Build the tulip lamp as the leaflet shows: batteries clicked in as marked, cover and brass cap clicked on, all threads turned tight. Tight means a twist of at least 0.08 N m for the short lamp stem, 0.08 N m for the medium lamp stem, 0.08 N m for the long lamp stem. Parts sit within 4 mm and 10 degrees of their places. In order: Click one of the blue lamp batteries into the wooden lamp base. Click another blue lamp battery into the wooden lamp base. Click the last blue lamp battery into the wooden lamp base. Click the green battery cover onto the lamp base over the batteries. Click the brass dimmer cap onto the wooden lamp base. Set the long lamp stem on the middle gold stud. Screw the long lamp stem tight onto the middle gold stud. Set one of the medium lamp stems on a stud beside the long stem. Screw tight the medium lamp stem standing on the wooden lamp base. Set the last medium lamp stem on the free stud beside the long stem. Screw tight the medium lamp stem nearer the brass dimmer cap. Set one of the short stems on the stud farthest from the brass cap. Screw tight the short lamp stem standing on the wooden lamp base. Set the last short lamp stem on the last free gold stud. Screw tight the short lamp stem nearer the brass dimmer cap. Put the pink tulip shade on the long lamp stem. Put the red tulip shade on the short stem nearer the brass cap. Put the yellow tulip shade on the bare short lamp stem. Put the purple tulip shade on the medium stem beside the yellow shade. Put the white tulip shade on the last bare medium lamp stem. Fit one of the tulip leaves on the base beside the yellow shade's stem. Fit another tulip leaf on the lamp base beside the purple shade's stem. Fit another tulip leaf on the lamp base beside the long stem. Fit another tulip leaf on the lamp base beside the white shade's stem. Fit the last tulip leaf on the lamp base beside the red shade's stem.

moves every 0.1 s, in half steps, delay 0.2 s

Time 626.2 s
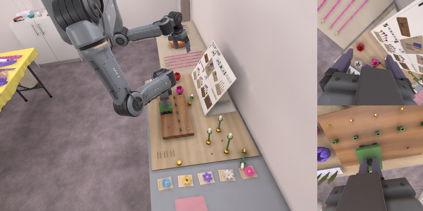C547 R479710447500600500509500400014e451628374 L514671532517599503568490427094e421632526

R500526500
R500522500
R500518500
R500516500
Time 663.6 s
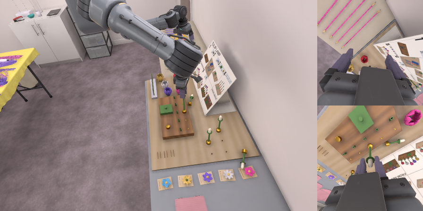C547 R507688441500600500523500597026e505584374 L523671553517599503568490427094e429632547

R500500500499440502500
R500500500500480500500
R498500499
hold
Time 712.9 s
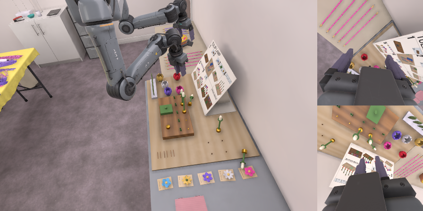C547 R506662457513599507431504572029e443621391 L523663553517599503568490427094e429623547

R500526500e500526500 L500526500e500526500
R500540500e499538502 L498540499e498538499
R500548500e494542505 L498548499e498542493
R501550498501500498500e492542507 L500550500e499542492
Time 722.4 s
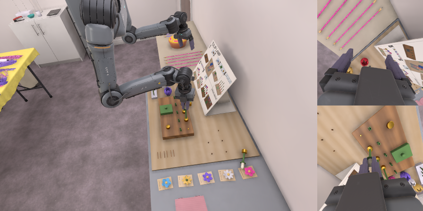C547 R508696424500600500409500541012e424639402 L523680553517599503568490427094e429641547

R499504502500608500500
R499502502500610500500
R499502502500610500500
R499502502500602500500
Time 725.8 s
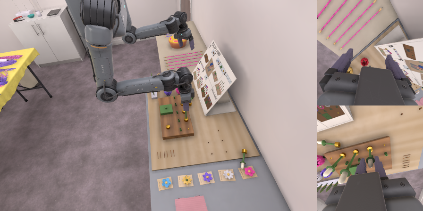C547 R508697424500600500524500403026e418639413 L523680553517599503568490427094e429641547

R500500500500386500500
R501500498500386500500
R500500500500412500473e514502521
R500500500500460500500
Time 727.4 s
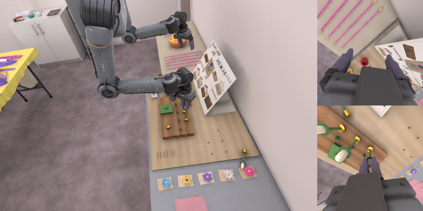C547 R508697424500600500565500424012e419639416 L523680553517599503568490427094e429641547

R500500500500614500500
R500500500500614500500
R500500500500614500500
R500500500500612500500
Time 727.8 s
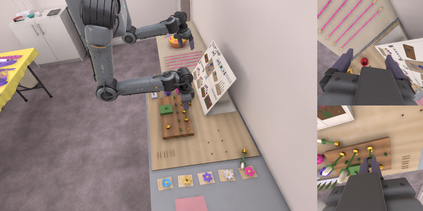C547 R508697424500600500493500400012e418639412 L523680553517599503568490427094e429641547

R499500502500612500500
R499500502500614500500
R499500502500614500500
R499500502500612500500
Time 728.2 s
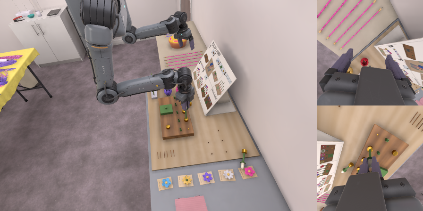C547 R508697424500600500413500450012e420639406 L523680553517599503568490427094e429641547

R500500503500612500500
R500500503500614500500
R502500501500614500500
R502500501500612500500
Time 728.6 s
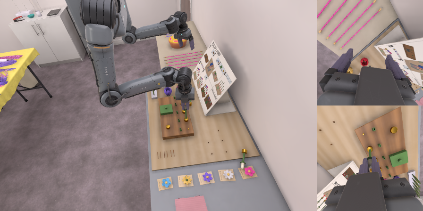C547 R508697424500600500406500535012e424639402 L523680553517599503568490427094e429641547

R502500501501612498500
R502500501501614498500
R502500501500614500500
R502500501500612500500e523500487
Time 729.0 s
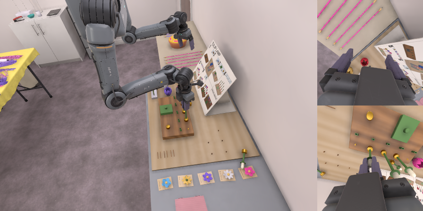C547 R508697424500600500467500594012e429640399 L523680553517599503568490427094e429641547

R502502501500586500500
R500500500498542499500
hold
R500500500500500500500
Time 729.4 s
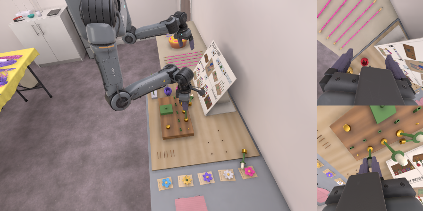C547 R508697424500600500527500596012e433640397 L523680553517599503568490427094e429641547

hold
hold
R500500500500500500514
hold
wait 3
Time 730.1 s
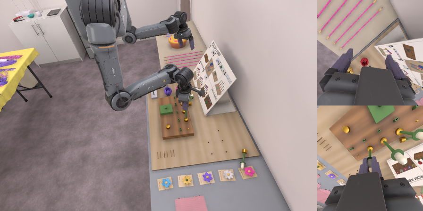C547 R508697424500600500528500596012e433640396 L523680553517599503568490427094e429641547

hold
R500500500500472500500
R500500500500426500500
R500500500500396500500
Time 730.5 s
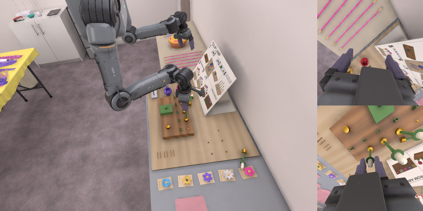C547 R508697424500600500525500597026e432640397 L523680553517599503568490427094e429641547

R499500502500388500500
R499500502500386500500
R500500500500386500500
R500500500501388498500
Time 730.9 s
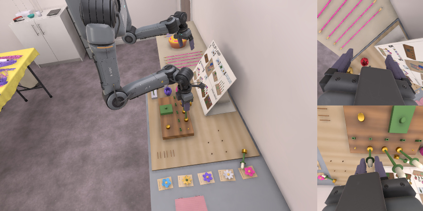C547 R508697424500600500460500592026e428640399 L523680553517599503568490427094e429641547

R500500500500388500500
R500500500500386500500
R501500498500386500500
R500500500502388501500
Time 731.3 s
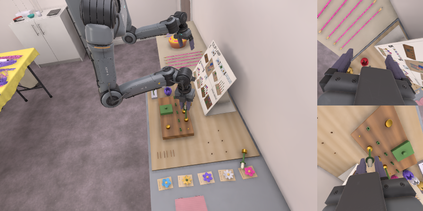C547 R508697424500600500404500528026e423639403 L523680553517599503568490427094e429641547

R500500500500386500500
R502500501500386500500
R500500500500386500500
R500500500500388500500
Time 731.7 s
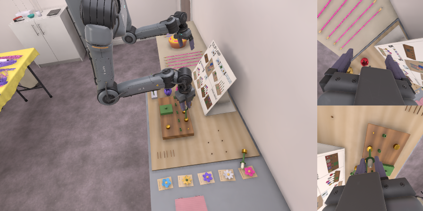C547 R508697424500600500424500435026e419639407 L523680553517599503568490427094e429641547

R500500500500388500500
R500500500502386501500
R500500500499386502500
R500500500500386500500
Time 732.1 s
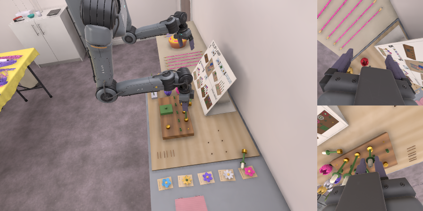C547 R508697424500600500490500400026e418639411 L523680553517599503568490427094e429641547

R501500498500386500500
R500500503500388500500
R500500500500388500500
R500500500500412500473
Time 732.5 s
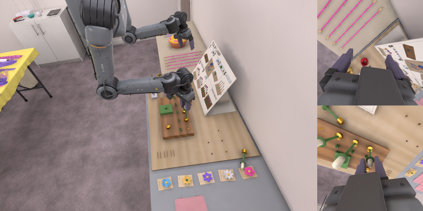C547 R508697424500600500571500429026e419639415 L523680553517599503568490427094e429641547

R500500500500458500500
hold
hold
hold
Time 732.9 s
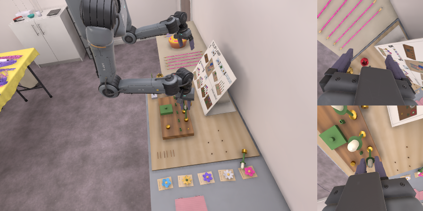C547 R508697424500600500599500484026e421639418 L523680553517599503568490427094e429641547

hold
R500500500500528500500
R500500500500574500500
R500500500500604500500
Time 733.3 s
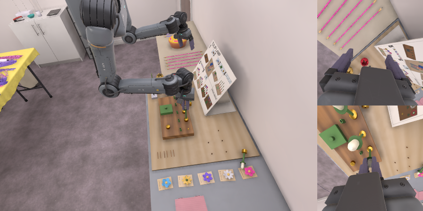C547 R508697424500600500599500484012e421639419 L523680553517599503568490427094e429641547

R500500500500612500500
R500500500500612500500
R500500500500614500500
R500500500500614500500
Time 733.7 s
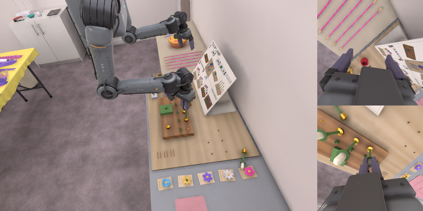C547 R508697424500600500565500424012e419639415 L523680553517599503568490427094e429641547

R500500500500614500500
R499500502500614500500
R499500502500612500500
R500500500500612500500
